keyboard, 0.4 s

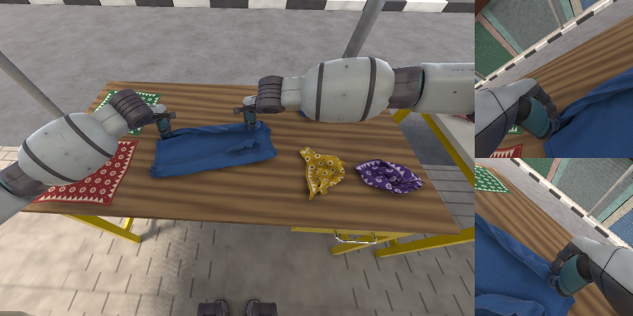R 53 548 530, 0 100 -1, -19 2 98, 0, tips 23 53 150, 30 73 154, 6 67 153. L -289 568 510, -1 100 0, 18 0 -98, 0, tips 23 -51 151, 30 -70 154, 5 -67 153. Base. Head 0 56. Camera 1406, 0 83 56, 100 0 0

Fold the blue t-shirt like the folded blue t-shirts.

R> d3 f15 s18 L> d1 f3 s5 thumb 0 -1 0 middle 0 1 0
